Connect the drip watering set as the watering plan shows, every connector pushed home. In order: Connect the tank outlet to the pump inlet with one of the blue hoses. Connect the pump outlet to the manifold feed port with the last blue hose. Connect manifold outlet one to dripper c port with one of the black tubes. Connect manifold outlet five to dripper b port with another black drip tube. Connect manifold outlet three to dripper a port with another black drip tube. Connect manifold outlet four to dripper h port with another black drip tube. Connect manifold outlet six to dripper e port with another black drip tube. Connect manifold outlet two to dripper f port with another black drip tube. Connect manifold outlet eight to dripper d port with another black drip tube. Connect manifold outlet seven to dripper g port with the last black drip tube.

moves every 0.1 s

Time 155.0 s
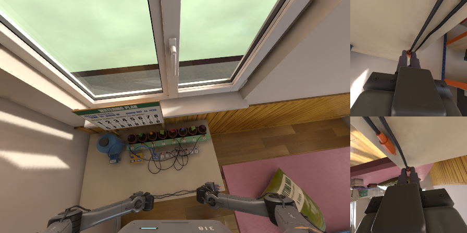C566 R577745219564576509493494600011e605639213 L425745201435576492521508403012e396640201 E500566

R492478514505507513500 L517476519510491489500
R491477520505507513500 L521474525511490489500
R488477522506508514500 L523474529511490490500
R488477522506508514500 L524474530511491490500
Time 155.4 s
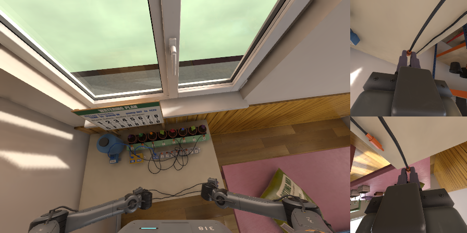C566 R573736226550586509505487599011e617631211 L432735210448585496536517408012e388634201 E500566

R488477523506507513500 L525473530511491489500
R488477523506507513500 L524473530511491489500
R488476523505507514500 L525474531511490489500
R488476524505507514500 L526476531510490489500
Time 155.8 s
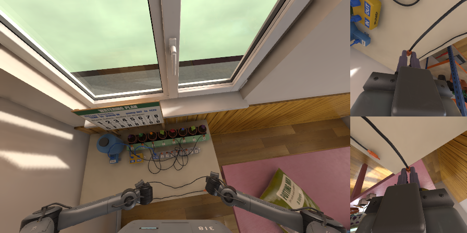C566 R567724238530595512522481596011e622626200 L445721225465593506554525420012e384631205 E500566

R488477525506507513500 L526478532510491489500
R487479528507508513500 L527481535511491489500
R487481530507508514500 L528484536511491489500
R487484531506507514500 L529487536511490489500
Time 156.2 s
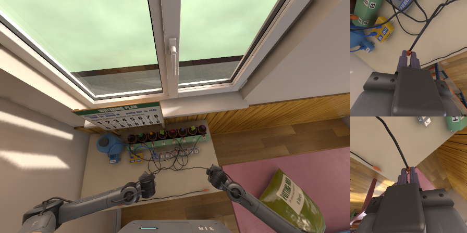C566 R561715248514597518535479591011e617627182 L456713238478596515568526431012e384632211 E500566

R487487532506507513500 L529488537511490489500
R486488534506508513500e456520478 L527489540511491489500
R486488534506508514500e455521486 L525490540511491489500
R486490532506508514500e461519497 L518494542511491489500
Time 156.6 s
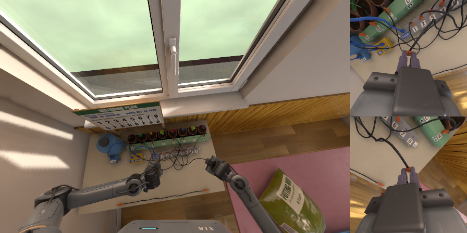C566 R555709262495596526550480584011e598636172 L468708255491595529581524447012e388633222 E500566

R486493533506507513500 L513497546511491489500
R485497534505507514500 L509499547511490489500e502495521
R486501533505507514500 L507500548511490489500e503494520
R488509529506508514500 L506500549511491489500e504496516
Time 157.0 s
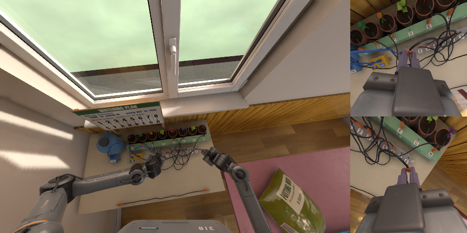C566 R548707278477590537564486575011e586642176 L474707278502589546593516466012e390631231 E500566

R491519522506508513500 L506503545511491489500e506500512
R494529513506507513500 L504511538510491489500e510503511
R496536507506507513500 L503520530510492490500
R497539503505507512500 L502531519509493491500
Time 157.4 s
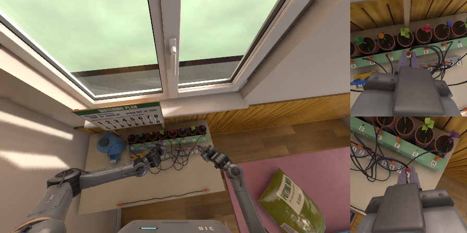C566 R545719286464580547574494566011e581645178 L476712296508579560598505480012e394632236 E500566

R498538501504506510500 L501538509507494493500
R500532501503504507500 L501536502505496495500
R500526501502502503500 L501530499503497497500
R500518500 L500521499
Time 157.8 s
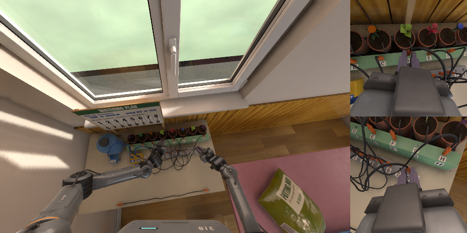C566 R544734286458573554579500561011e578647182 L477727299510573567599498487012e402638234 E500566

R500510499500500500500 L499512500
R500505499 L499506500
R500502500
hold
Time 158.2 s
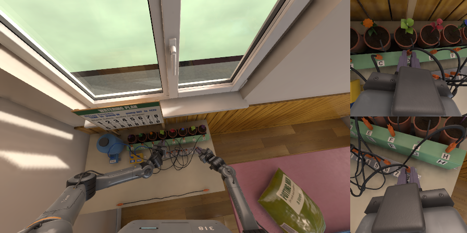C566 R544737286458573554579500561011e578647184 L476730299510573567599498488012e404639233 E500566

hold
hold
R500502500 L500503500502500500500e503500503
R500505500 L500506500503500500500
R500506500 L501506500
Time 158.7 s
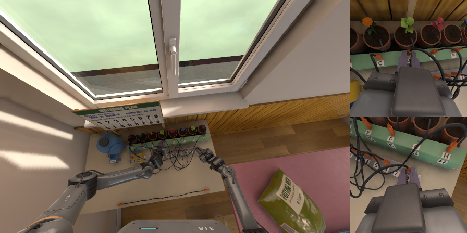C566 R544738286458573554579500561011e578647184 L476731299510572569599498488012e405640234 E500566

R500506500 L500505500
R500506499499500500500 L499505500
R500505499 L499505499
hold
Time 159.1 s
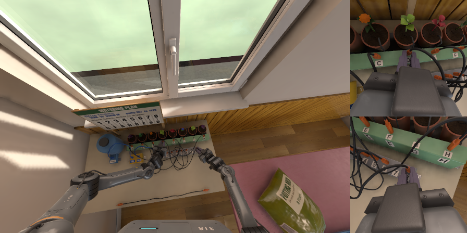C566 R544740286458573554579500561011e577648185 L476733298510571570599498488012e407640233 E500566

L499503499
hold
hold
R500508497498500499500 L498508497494501502500
R500513495497500498500 L498512496490501503500
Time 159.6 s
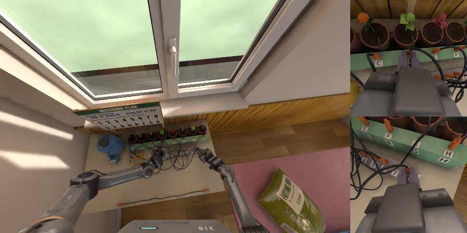C566 R544741286458574553579500562011e577648186 L477734299510574567599498487012e406640233 E500566

R501515493497500498500 L497515494491501503500
R501518491496501498500 L496519491494501503500
R501519490494501497500 L496522490495501503500
R501520489 L495523489493501503500
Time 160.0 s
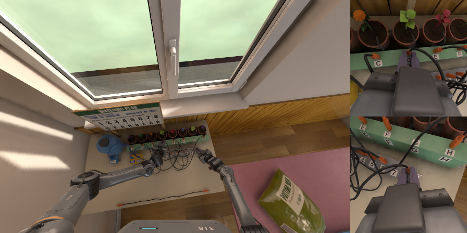C566 R544743286458574553579500561011e577648186 L476736299509576565599499487013e407641233 E500566

L495520489
R501519489 L495518489
R501513492495500498500 L497513492496501502500
R500507496498500499500 L498507495498500500500
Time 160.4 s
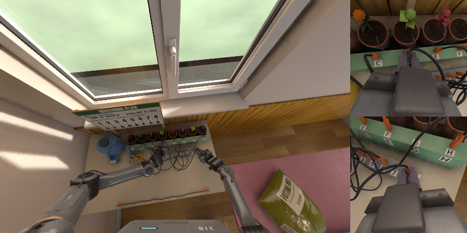C566 R544742286458573554579500561011e577648186 L476736298509576565599499487012e407641233 E500566

R500503498499500499500 L499503498499499500500
R500500500500500500500 L500500499500499500500
L500499500
hold
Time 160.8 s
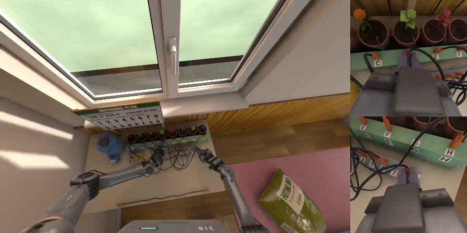C566 R544742286458573554579500561011e577648186 L476735299509575565599498488012e407641233 E500566

hold
hold
L500500500
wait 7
R500500500500500500510 L500500500500500500510
L500500500500500500508
hold
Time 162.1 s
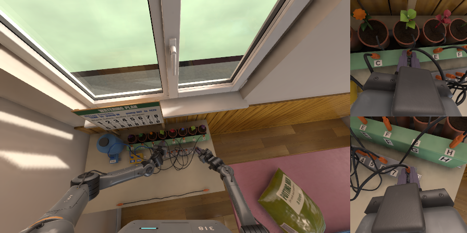C566 R544742286458573554579500561011e577648187 L476736299509576565599498488012e407641233 E500566

hold
R500500500
hold
hold
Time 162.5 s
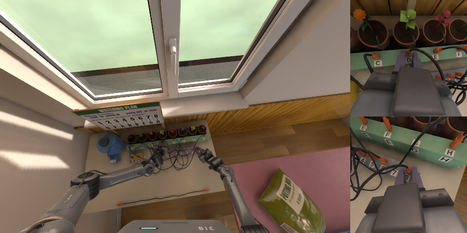C566 R544742286458573554579500561021e577648187 L477736299509576565599498488020e407641233 E500566

R501498499 L499497498
R503494497 L499492495
R505487493500499499500 L499484490500501500500
R507480490499498499500 L498476487499502501500
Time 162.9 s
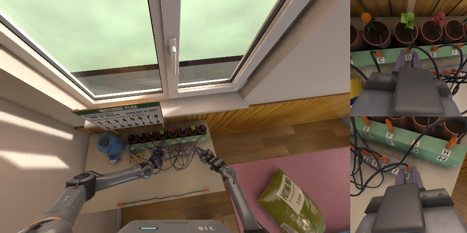C566 R546737284458573553578500562021e579647184 L476730296510576565599498487020e404639232 E500566

R507474490498497497500 L498469484497505503500
R508470491498494494500 L498463482495509505500e472483503
R506468491497491492500 L497466475494512506500e472481503
R506467492496489490500 L497474467493513507500
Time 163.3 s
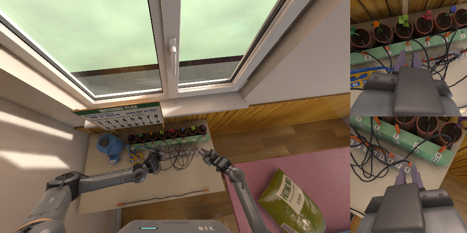C566 R549724280461580546571495570021e585643177 L475715285512581557596505472020e392633232 E500566

R503469490496489489500 L497484457492513508500
R499473486495489489500 L497492450492514509500
R494480479495488489500 L493497447492514509500e487491495
R490487474496488489500 L488499451492513508500e485489495
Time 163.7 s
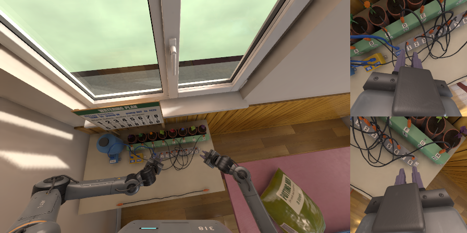C566 R548714274467588535558489581021e593640176 L473712266512588545588511454020e385628230 E500566

R489494469495488489500 L480501453492514508500e482486491
R492500465495489489500 L472504455492514508500e479483488
R497503464496489490500 L468506458492513508500e478481488
R500506462495488490500 L465506459491513508500e479480488
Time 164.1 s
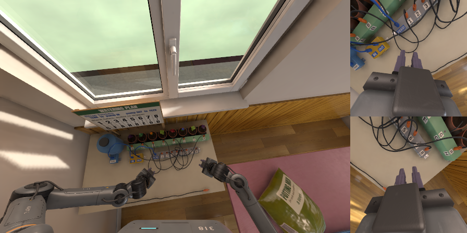C566 R545713257479595523539487591021e596636171 L460713244508595530573515433020e376621225 E500566

R503507462495488489500 L465506460492514508500
R502507463496489489500 L464507460492514508500
R502509462496489489500 L465508460492514508500
R502511464495489489500 L464510461492513508500
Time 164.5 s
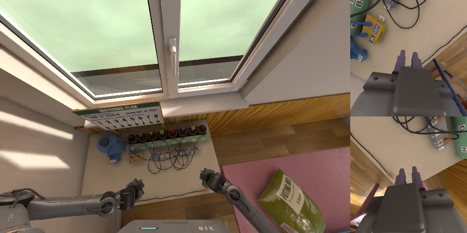C566 R546717240492599513520489597021e606630171 L444716226501599517555514417020e369612220 E500566

R503513465495489489500 L464512461492513508500
R503514465496489489500 L464513461492514508500
R503514465496488489500 L465514461492514508500
R503514464495488489500 L464514461492514509500e497496498
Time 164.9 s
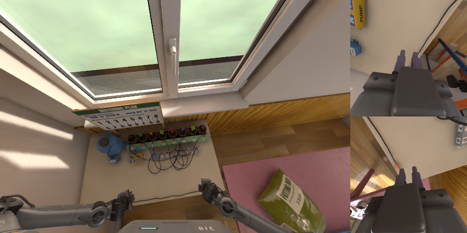C566 R547722226506600507503492600021e616628184 L430722211493599507537509408020e365608217 E500566

R502515465495490489500 L465513463492513509500
R502516469496491488500 L467513465492512509500
R502518477497493487500 L472516470493510511500
R501519486499496485500 L480519480494507513500
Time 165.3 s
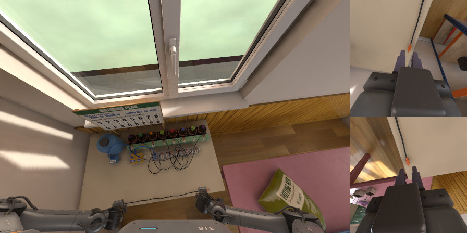C566 R549730213527596504488499599021e614634202 L414729195476597497517502401020e366610216 E500566

R501520493501498484500 L489521489495504515500
R501521498501499484500 L495523497496501517500
R501520498501500486500 L499523500497500517500
R501519499501500488500 L500521500498500515500
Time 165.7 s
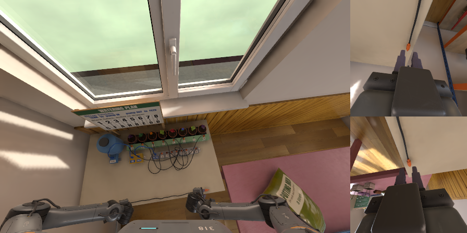C566 R550740212548588507486500599021e599643211 L412739193453588493514500401020e376624211 E500566

R500515500501500491500 L500517500499499510500
R499510499501500495500 L500511500499499506500
R499506499 L500506500
hold
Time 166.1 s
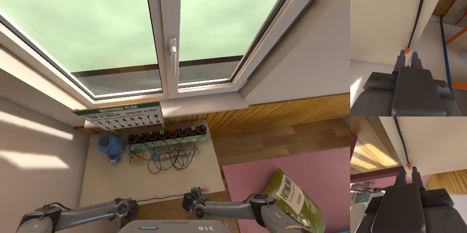C566 R550744212554584508486500599021e592646212 L412744193446584492515500401020e383630206 E500566

hold
hold
R501500500500500499500 L499500500500500501500
R505502501500500497500 L495502500500500503500
R509505502501500494500 L490505499499501506500
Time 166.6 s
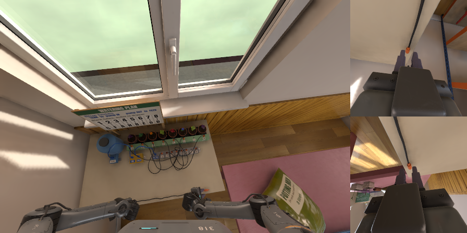C566 R551744212556583508486500599021e592646212 L411744193445583492515500401020e383631205 E500566

R513507502501500490500 L485507498498501510500
R515509503501500487500 L483509497498500513500
R513510502502500489500 L487510498499500511500
R507509501501500492500 L493509499499500508500
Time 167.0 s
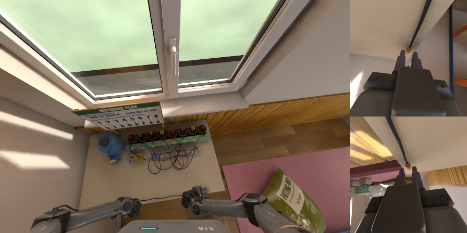C566 R556747213567573509486500599021e585648212 L405747192433573490514500401020e390636202 E500566

R503507500501500495500 L497507500499500505500
R500506500501500497500 L499505500499500503500
L500503500500500502500
hold
